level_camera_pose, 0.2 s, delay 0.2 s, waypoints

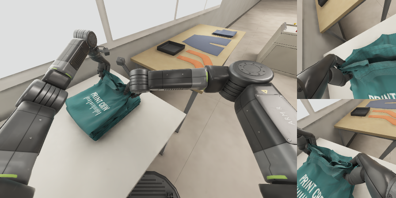R -120 385 392, -66 75 10, 44 27 86, 2, tips 12 39 124, 16 57 126, 3 57 126, -13 50 122, -28 51 109. L -279 385 526, -26 91 -32, -37 -40 -84, 2, tips 21 -37 125, 27 -55 126, 4 -52 125, -13 -47 122, -28 -49 109. Base. Head 0 42. Camera 1311, 0 75 67, 100 0 0
R470596348434575510544527586002t500500500i500500500m500500500r500500500l500500500 L430596381474591468463460416002t500500500i500500500m500500500r500500500l500500500 B500500500 E500500

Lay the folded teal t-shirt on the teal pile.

R470597348435575511544526586000t507533483i503480492m501489495r500499499l500501500 L430597382473591467464459416000t499465483i492519491m500509495l500499500 B500501500
